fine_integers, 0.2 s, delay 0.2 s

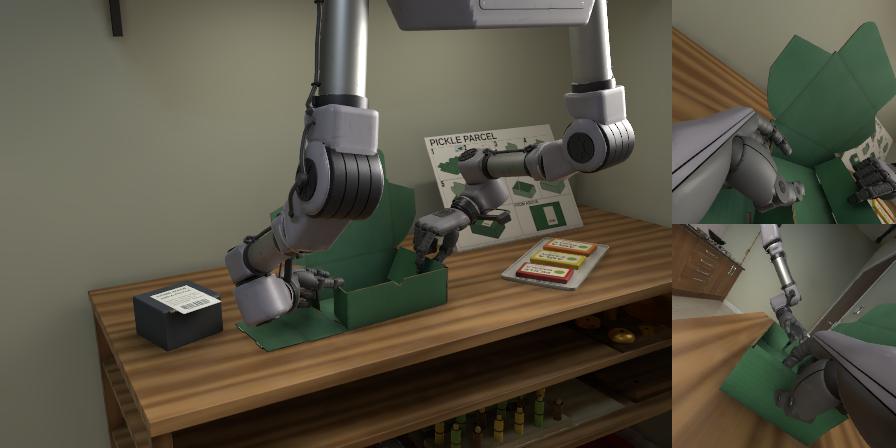R 267 -117 55, 1 40 -92, 2 92 40, 1, tips 15 42 122, 23 72 125, 5 45 61, -12 43 56, -28 41 51. L 284 109 73, -2 -98 -22, -100 0 9, 22, tips 18 -21 124, 23 -72 125, 5 -43 73, -11 -41 65, -27 -38 58. Base. Camera -748 745 525, 81 -52 -27, -54 -84 -3
26662,-11734,5512,322,30677,6366,132,1486,4228,12159,2274,7215,12531,500,4503,6108,-1182,4330,5560,-2783,4054,5072,28421,10918,7337,14075,-13025,10186,2192,1807,-2058,12444,2271,-7172,12514,500,-4328,7333,-1138,-4063,6501,-2707,-3762,5836,0,0,0

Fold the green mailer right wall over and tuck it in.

26525,-11409,4591,365,31366,2049,0,1899,6832,10755,1968,4122,11341,500,4512,6351,-1171,4334,5553,-2765,4076,5047,28328,11142,7135,14101,-13026,10124,2461,1526,-1891,12451,2263,-7392,12534,500,-4330,7256,-1140,-4062,6467,-2710,-3761,5758,7,4,1
